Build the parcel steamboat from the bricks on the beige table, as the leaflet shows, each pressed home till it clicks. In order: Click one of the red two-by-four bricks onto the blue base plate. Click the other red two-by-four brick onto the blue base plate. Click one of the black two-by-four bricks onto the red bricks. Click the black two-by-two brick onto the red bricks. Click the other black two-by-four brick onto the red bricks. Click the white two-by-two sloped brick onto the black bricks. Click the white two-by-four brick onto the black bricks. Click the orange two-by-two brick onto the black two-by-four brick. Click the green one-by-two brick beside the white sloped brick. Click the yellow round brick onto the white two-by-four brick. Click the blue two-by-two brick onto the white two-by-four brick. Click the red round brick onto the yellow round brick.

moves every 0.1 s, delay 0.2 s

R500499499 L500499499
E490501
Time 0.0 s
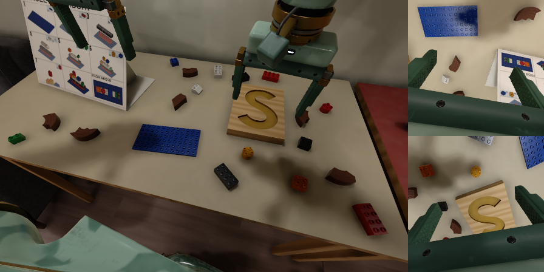C554 R529560312499600500408499538110e587505268 L451548336500600499408500538110e390517305 E522554

E466503
R500500500 E437506
E419507
E423507
E447505
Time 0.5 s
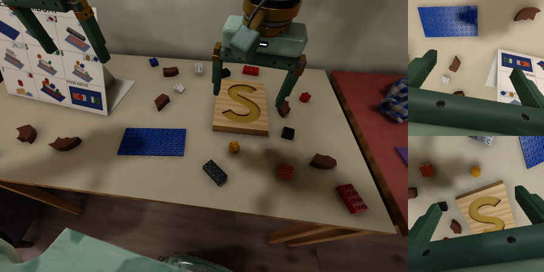C555 R516560316499600500403499523110e580504281 L435548327500600499403500523110e380517287 E513555

hold
hold
hold
hold
hold
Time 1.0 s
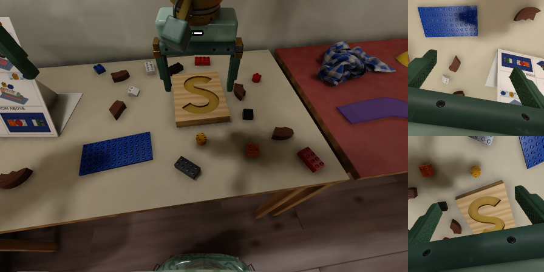C556 R497559318499600500400499501110e567504299 L415547310500600499400500500110e370516259 E500556

hold
R500499499
R500495499e500494498 L500495499e500495498
R500488498e499486494 L500488498e501487496
R500480498501500500500e499480492 L500481497501500500500e502479495
R501475498e498476490 L500476498e503474494
R500473499e498474490 L501473499e504472495
R500476499e497476491 L500475499e503474496
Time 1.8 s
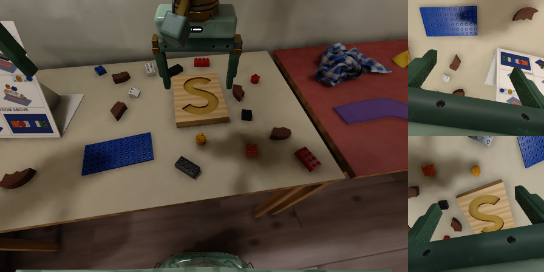C556 R497558320499600501400499500110e566501298 L415546312500600500400500500110e371513259 E500556

R500477499e497476491 L500476500e503474496
R500478499e497477492 L500478500e503475496
R500479500e497478492 L500479499e503475496
R501480500e498479493 L500480499e502477496
R501478500e498478493 L500478500e503475496
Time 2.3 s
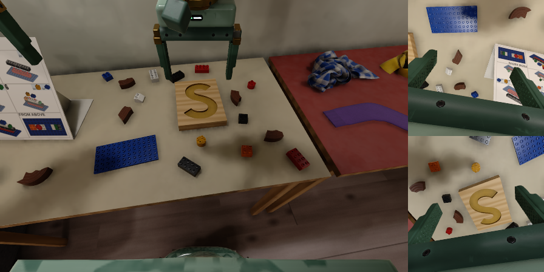C556 R496557325499600501400499500110e565501299 L415545317500600500400500500110e373512263 E500556

R500478500e497477493 L501478500e503474497
R500478500e496477493 L500477500e503474497
R500480500e497478494 L500480500e503475497
R500484500e497481495 L500484501500500500500e502477497
R500491500e498488497 L500491501e502485499
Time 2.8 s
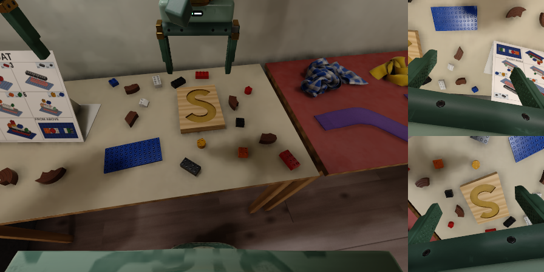C556 R497558331499600501400499500110e563501301 L415546323500600500400500500110e375510266 E500556

R500498500499500500500
L500500500
hold
hold
R501498499
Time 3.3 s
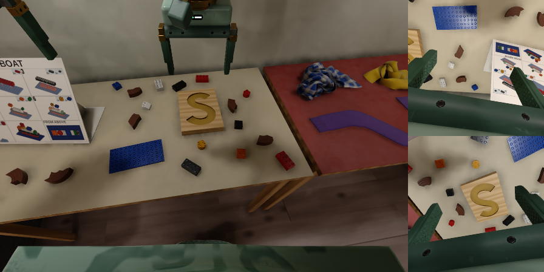C556 R496561333499600499400500500110e562503302 L415549326500600499400500500110e375511268 E500556

L500500499
L500504501499502500500
L500511502499506500500
L500520503499511499500
L500530503499516499500
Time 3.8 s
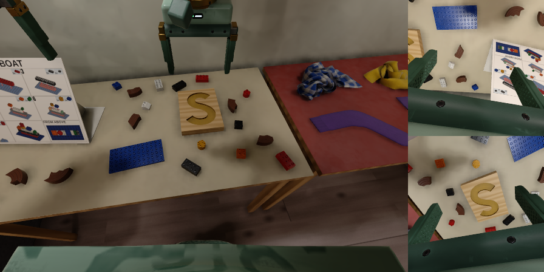C556 R497560333499600500400499500110e562503302 L415549326500600499400500501110e375511268 E500556

L499538503499521499500
L498545502499524498500
L497550500500527498500
L497554497501530498500
L496555495501531498500
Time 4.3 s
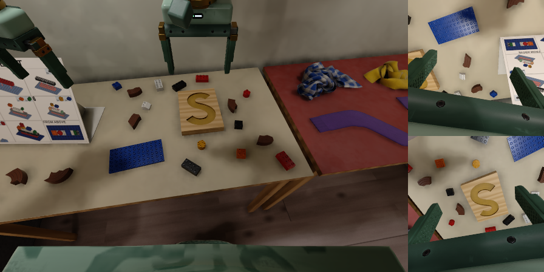C556 R497560333499600500400499500110e562503302 L414566327502600496405503532110e373521270 E500556

L495556492501533499500
L493554489502533499500e493530488
L493551486503533499500e493529485
L492546484503531500500e493523483
L492541484503529501500e494519483
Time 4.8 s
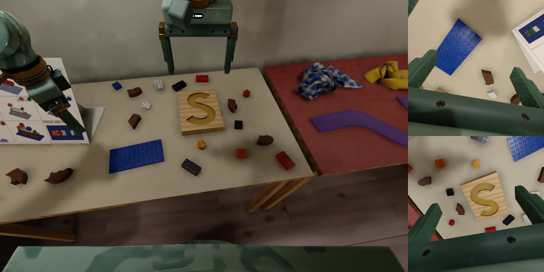C556 R497560333499600500400499500110e562503302 L412596324503600496439505579110e370537267 E500556

L493535484502527501500e495516484
L493528486502523501500e496511486
L495521488501518501500e497507490
L496514491501513501500e498505492
L498508495501508501500
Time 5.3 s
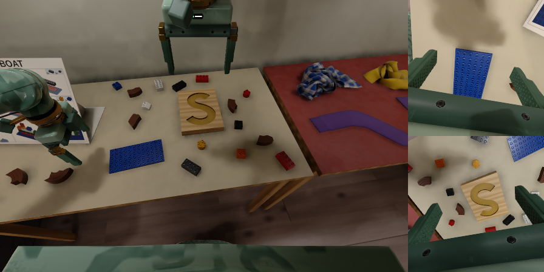C556 R497561334499600500400499500110e562503302 L408617317501600499486501599110e367547259 E500556

hold
L500500499
hold
hold
hold
hold
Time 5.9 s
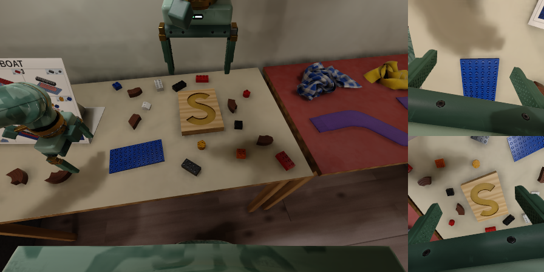C556 R497561334499600500400499500110e562503302 L407621314500600500499500600110e366549257 E500556

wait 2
L500499499
R499500499500500501500
R496501498499500503500
R492503496498500506500e504503501 L500499500
R488504495497500509500e505503501
R485504493496500512500e506506503
R481504491495501514500e510509503
R478503490493502517500e510511504
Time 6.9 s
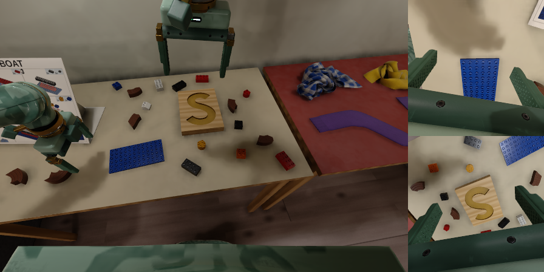C556 R493562332491600497400491501110e563504302 L407621314500600500499500600110e366548256 E500556

R474500489492504520500e512512504
R471496489491506522500e512513504
R470491490489508524500e513515504
R469487491487510527500e516518504
R470481495486513529500e518519504
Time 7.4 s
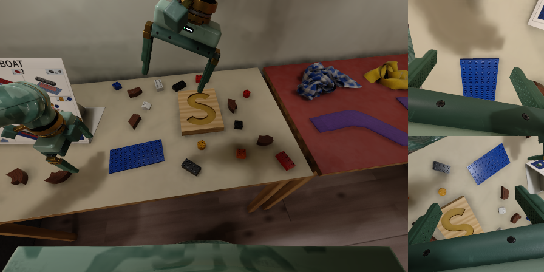C556 R481562327460591486408461509110e568509304 L407621314500600500499500600110e366548256 E500556

R472475500484517529500e517519503
R476470506482520529500e518521502
R482467515480523530500e520523501
R490466524478526530500e522523499
R500469533476529528500e521522498
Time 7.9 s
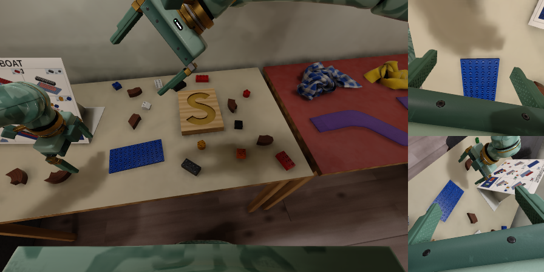C556 R465550327415550484449429549110e579521306 L407621314500600500499500600110e366548256 E500556

R510475541474531526500e521524497
R520483548472533525500e521526496
R531495553470535522500
R542508554469536519500
R551521551469536516500e521525491
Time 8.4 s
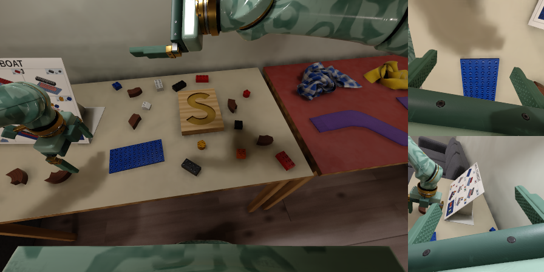C556 R467537345402509519512450586110e587530305 L407621314500600500499500600110e366548256 E500556

R557535545468537512500e520524490
R562547535467536509500e520521489
R566557524468535506500e519521488
R570564512467535503500e519520487
R576571499464535502500e521518484
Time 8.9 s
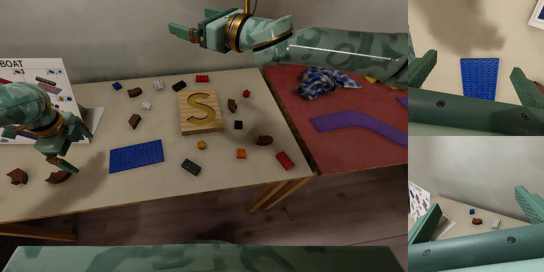C556 R494551370430513571572509569110e598542300 L407621314500600500499500600110e366549256 E500556

R584575486461535504500e526516479
R589574474460537508500e530513474
R589570463461539512500e531510470
R585562455463541514500e531506467
R577551449466540513500e529502466
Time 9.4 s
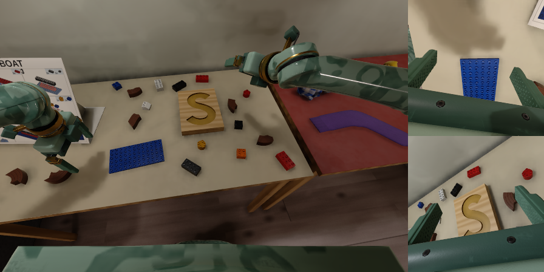C556 R535588368476561575591541496110e611551290 L407621314500600500499500600110e366548256 E500556

R568542444469538511500e526500466
R558533444472536509500e522498469
R548525446476533506500e518497472
R540519449479529505500e515496474
R533513454481525504500e512495477
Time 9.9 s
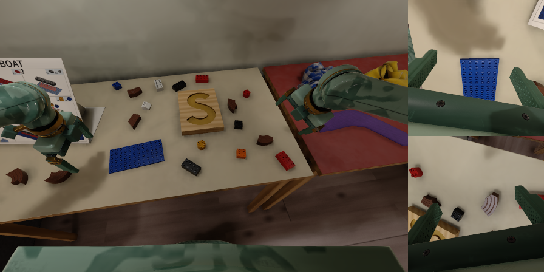C556 R573614342498593537550533420110e626552272 L407621314500600500499500600110e366548256 E500556

R526508460484521503500e509494482
R519505467487517501500e507495486
R514504475490513501500e505498489
R509502483493509501500
R506500490496505500500
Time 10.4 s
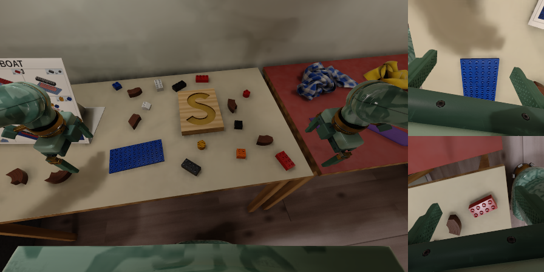C556 R589621320500600506509506401110e632550260 L407621314500600500499500600110e366549257 E500556

hold
hold
R499500500500501500460
R497502501500505500460
R493503501500510500460
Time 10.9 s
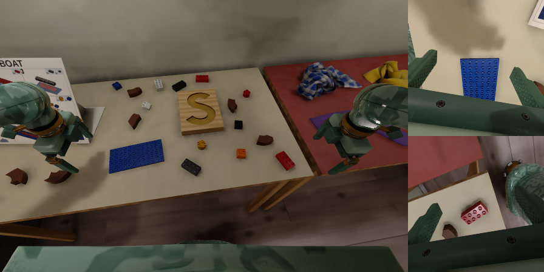C556 R592621315500600500500500400110e633549257 L407621314500600500499500600110e366548256 E500556

R491505501500515500478
R490505502501518500500
R489506502501519500500
R488506502500519500500
R488506502500519500500
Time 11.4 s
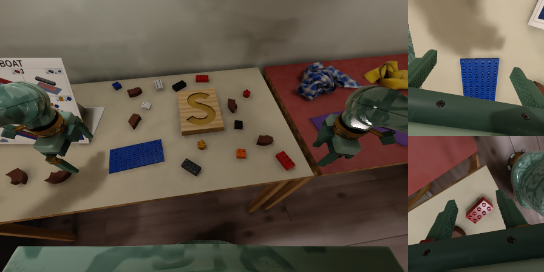C556 R588623315500600500480500402058e632551260 L407621314500600500499500600110e366548256 E500556

R488506502500519500500
R489506501500519500500
R489507502500519500500
R489507502500519500500
R489507502500519500500
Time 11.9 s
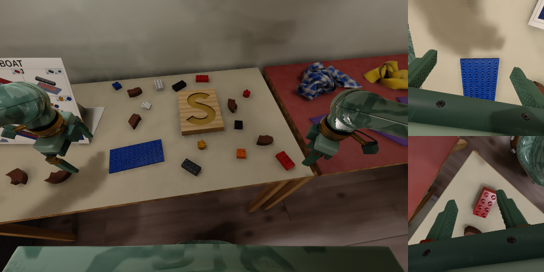C556 R582626317500600500447500415058e629553264 L407621314500600500499500600110e366548256 E500556

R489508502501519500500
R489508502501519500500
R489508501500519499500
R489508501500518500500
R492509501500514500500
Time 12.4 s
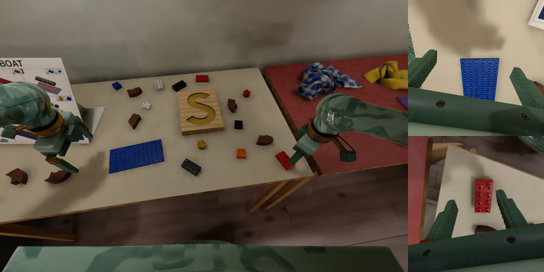C556 R576631318500600500421500439058e626557269 L407621314500600500499500600110e366548256 E500556

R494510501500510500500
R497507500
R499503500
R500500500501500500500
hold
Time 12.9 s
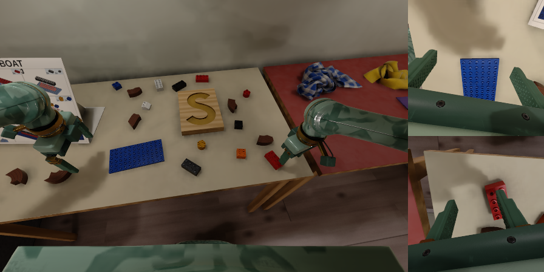C556 R572636318500600499409500459058e624560272 L407621314500600500499500600110e366548256 E500556

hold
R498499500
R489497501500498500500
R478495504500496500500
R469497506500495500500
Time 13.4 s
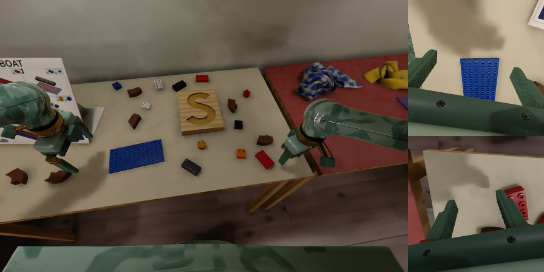C556 R572636319500600500409500459058e624560272 L407621314500600500499500600110e366548256 E500556

R466501506500494500500
R471505505500495500500
R479506503500497500500
R489504501500498500500
hold
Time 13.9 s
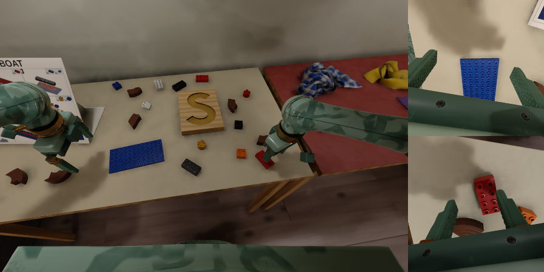C556 R558636321500600500413500451058e615563280 L407621314500600500499500600110e366548256 E500556

hold
hold
hold
R498507499
R497514499
R498514499
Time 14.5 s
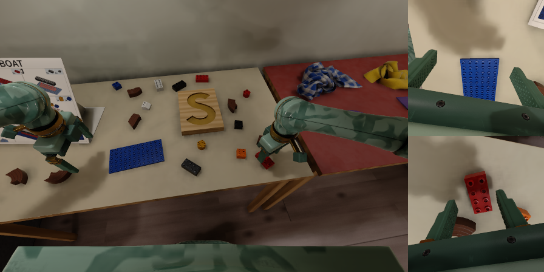C556 R555637322500600500414500450058e613565282 L407621314500600500499500600110e366548256 E500556

R498511499500499500500
R499506499
hold
hold
R500500499500500500460
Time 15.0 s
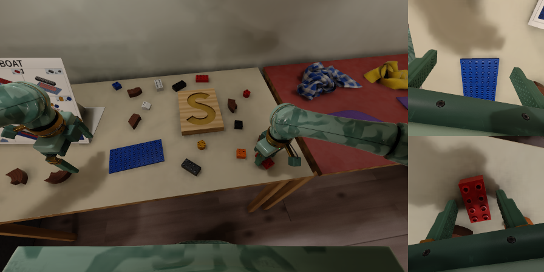C556 R554643321500600500414500449058e611568282 L407621314500600500499500600110e366548256 E500556

R500500499500500500460
R500499500500500500460
R500499500
R500499500500500500460
R500500499500500500469
hold
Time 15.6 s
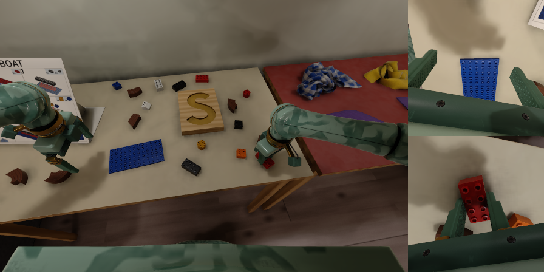C556 R554643321500600500414500449031e611568282 L407621314500600500499500600110e366548256 E500556

hold
R499485500
R495471501500498500500
R480468503500493500500
R463474503500488500500
R452483504500484500500
R449491504500482500500
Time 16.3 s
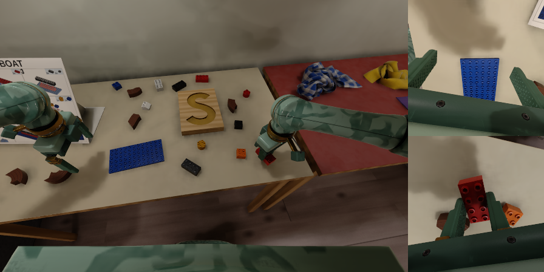C556 R550634322500600500416500445031e611564285 L407621314500600500499500600110e366548257 E500556

R450496504500482500500
R456498504500485501500
R474499502500491501500
R491500500
hold
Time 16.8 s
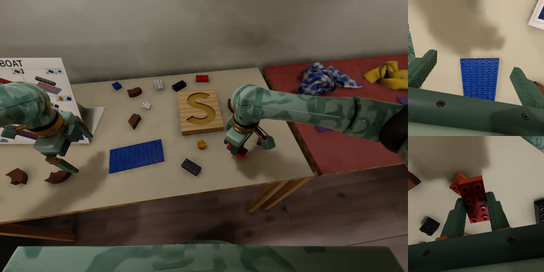C556 R525629324500600500436500423031e592565297 L407621314500600500499500600110e366548256 E500556

hold
R500499500
B501500505
B502499514
B504497525
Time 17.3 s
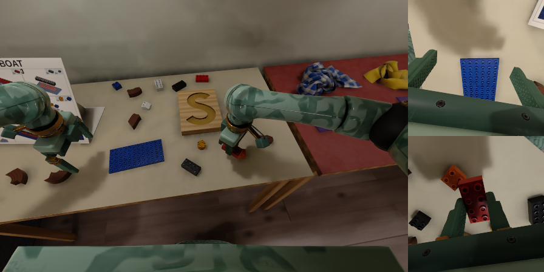C556 R523629324500600500438499421031e590565298 L407621314500600500499500600110e366548256 E500556

B506496535
B508496544
B509495552
B510495560
B511494568
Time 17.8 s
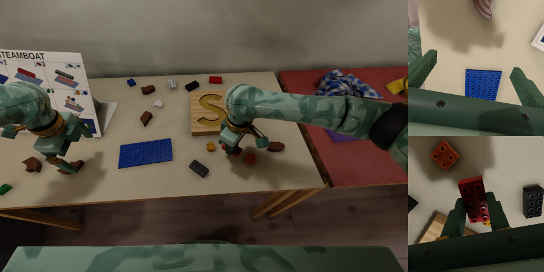C556 R523629324500600500438499421031e590565298 L407621314500600500499500600110e366548256 E500556

B513493574
B514493577
B514493580
B514493582
B514493582
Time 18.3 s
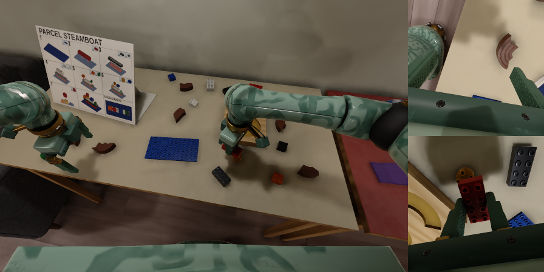C556 R523629324500600500438499421031e590565298 L407621314500600500499500600110e366548256 E500556

B514493581
B513493579
B513494574
B512494569
B511494563
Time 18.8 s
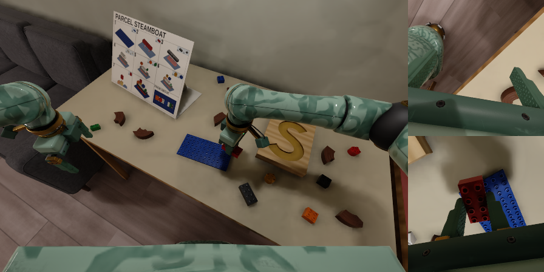C556 R523629324500600500438499421031e590565298 L407621314500600500499500600110e366548256 E500556

B509495555
B508496547
B506496538
B505497528
B503498518
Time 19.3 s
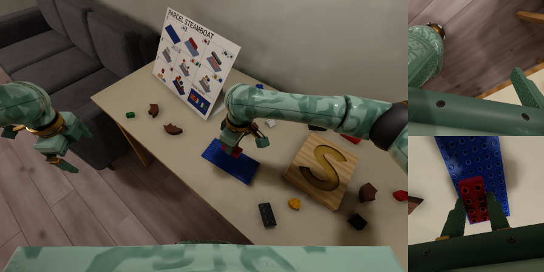C556 R523629324500600500438500421031e590565298 L407621314500600500499500600110e366548256 E500556

hold
hold
hold
R502509498 B500500500
R503518497
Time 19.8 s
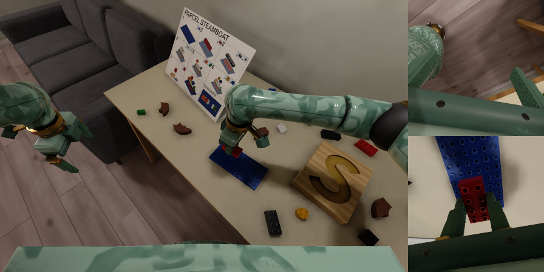C556 R523629324500600500438500421031e590565298 L407621314500600500499500600110e366548256 E500556

R503520496
R501516497501501500500
R501509499
hold
hold
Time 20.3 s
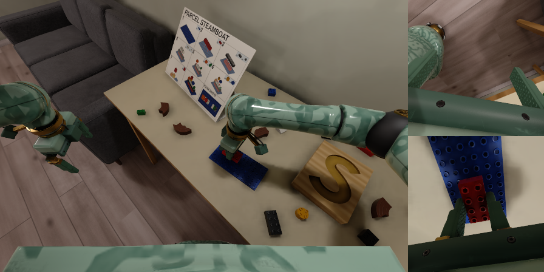C556 R524636323500600500438500422031e590569296 L407621314500600500499500600110e366548256 E500556

hold
hold
R498503500500501499500
R498506500500502499500
R498506500
R499503500
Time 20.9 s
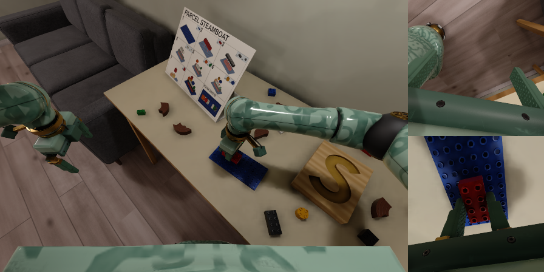C556 R523638323501600500437500422031e590570296 L407621314500600500499500600110e366548256 E500556

R500501499
hold
hold
R500500500
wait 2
R500501499
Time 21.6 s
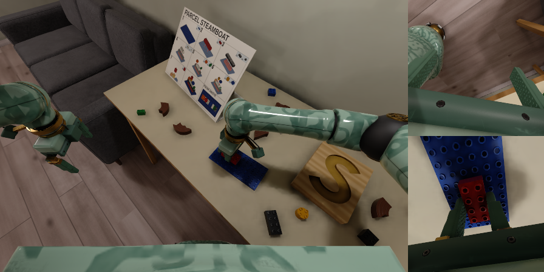C556 R523640323501600500436501423031e589571296 L407621314500600500499500600110e366548256 E500556

R500502499
R501503500
R501505500
R501507500
R501509500
R501511499
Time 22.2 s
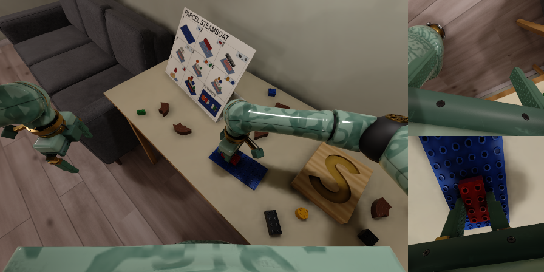C556 R523640323500600500436500423031e589572296 L407621314500600500499500600110e366548257 E500556

hold
hold
R501504499
R501501499499500500527
R501500499
hold
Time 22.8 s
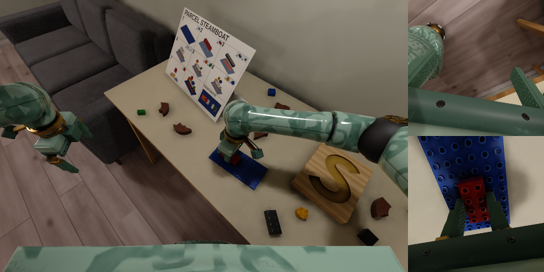C556 R523641323501600500436501423031e589572296 L407621314500600500499500600110e366549257 E500556

R500499500
R501497500
R506486501501501499500
R514475501502501498500
R531478502502501498500
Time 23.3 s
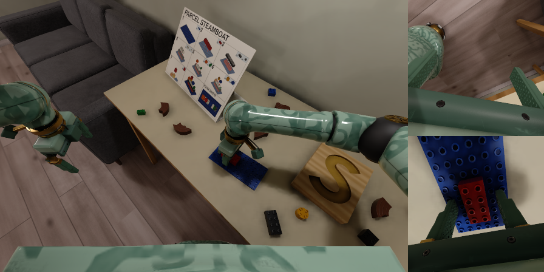C556 R523641323501600499436500423058e589572295 L407621314500600500499500600110e366548256 E500556

R548487503502502499500
R556493504502503499500
R557495504501503498500
R557496504501503498500
R556496503502502498500
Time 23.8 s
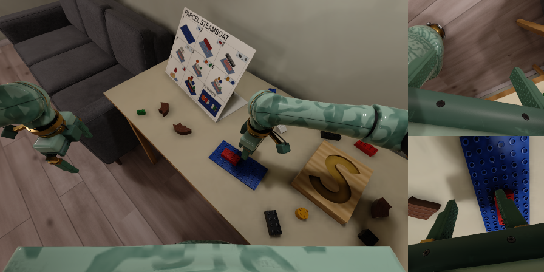C556 R542632324503600504434505425058e604565290 L407621314500600500499500600110e366548256 E500556

R557496503502502498500
R557497503501503498500
R557499504501503498500
R556499504502503498500
R557499504502503498500
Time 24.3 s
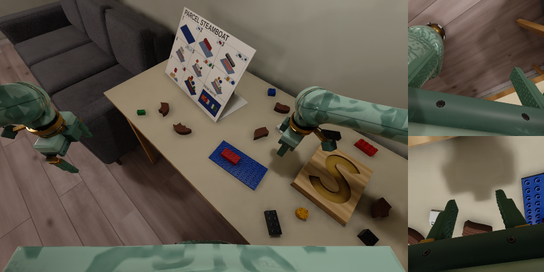C556 R572630327506600506431509429058e621559276 L407621314500600500499500600110e366548256 E500556

R557499504502502498500
R557500503502502498500
R557501503502503497500
R557501504502503497500
R557502504502503498500
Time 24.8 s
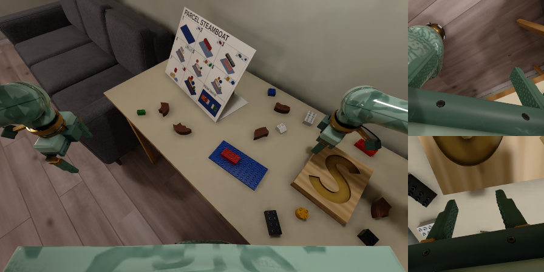C556 R602630329510599509428513432058e630554263 L407621314500600500499500600110e366548256 E500556

R556502504502503498500
R556502503502503498500
R556502503502502498500
R553503503502502498500
R542506503502502497500
